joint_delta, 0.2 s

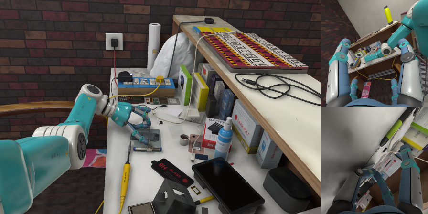R joints 56 15 13 35 -56 -87 102, 590 -534 26, -4 -88 -47, -23 -45 86, 0, tips 0 -5 121, 76 0 122, 0 5 122, -78 0 121. L joints 37 44 -14 137 -83 47 -85, 337 63 326, 8 -99 -7, -95 -10 31, 126, tips 0 73 123, 73 0 123, 0 -73 123, -73 0 123. Torso joints 362. Camera -131 -443 528, 85 -16 -51, -14 -99 7

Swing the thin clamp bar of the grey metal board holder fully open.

R464492493527494529571500t500522482i500500500m500467467r503500502 L506498495497496500504500 T499
